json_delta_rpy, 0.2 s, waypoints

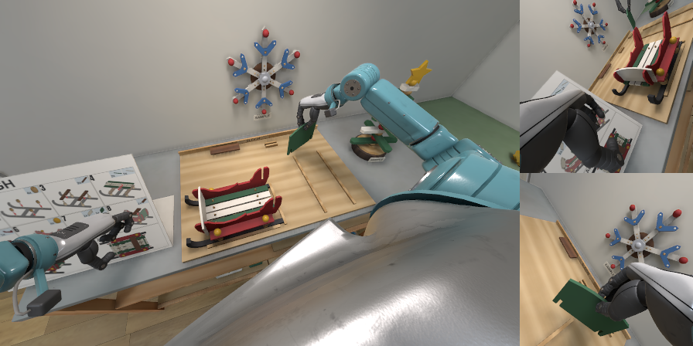R 445 -469 209, 6 0 -100, 100 6 6, 1, tips 15 39 124, 24 54 126, 6 55 125. L 398 157 166, 0 -1 -100, -70 71 0, 27, tips 16 -18 107, 16 -76 108, 6 -43 74. Base. Head -35 52. Camera 111 -43 594, 51 -35 -79, -57 -82 0

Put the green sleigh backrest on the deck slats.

{"right": {"position": {"x": -13.8, "y": 32.9, "z": 16.0}, "rotation": {"roll": 0.0, "pitch": 0.0, "yaw": 9.5}, "grip": 0.00, "thumb": {"thumb_x": 3.0, "thumb_y": 18.0, "thumb_z": -7.0}, "index": {"index_x": -2.8, "index_y": -10.0, "index_z": -4.0}, "middle": {"middle_x": -0.8, "middle_y": -7.6, "middle_z": -3.6}}, "left": {"position": {"x": -0.1, "y": 0.0, "z": 0.1}, "thumb": {"thumb_x": -0.3, "thumb_y": 0.4, "thumb_z": 0.7}, "index": {"index_x": -0.8, "index_y": -0.4, "index_z": 0.0}, "middle": {"middle_x": 0.0, "middle_y": 0.0, "middle_z": 0.1}}, "base": {"forward": 0.0, "left": 0.1, "turn_left": 0.0}}
